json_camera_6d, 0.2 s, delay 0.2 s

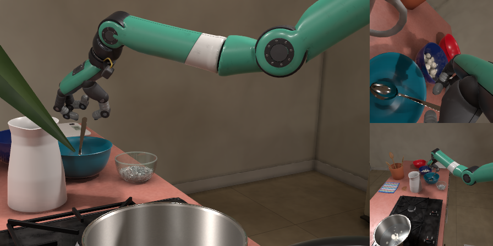R -250 -12 1283, 12 78 61, -99 2 16, 20, tips 24 30 134, 25 86 135, 9 54 92. Camera 425, 2 -97 -24
{"arm": {"position": [-0.250, -0.012, 1.283], "rotation": [-0.112, 0.624, -0.774, -0.987, 0.023, 0.161], "gripper": 0.020, "thumb": [0.024, 0.030, 0.134], "index": [0.025, 0.086, 0.135], "middle": [0.009, 0.054, 0.092]}}

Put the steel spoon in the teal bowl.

{"arm": {"position": [-0.213, -0.060, 1.257], "rotation": [-0.112, 0.625, -0.773, -0.986, 0.030, 0.167], "gripper": 0.032, "thumb": [0.022, 0.020, 0.141], "index": [0.023, 0.096, 0.142], "middle": [0.009, 0.054, 0.092]}}
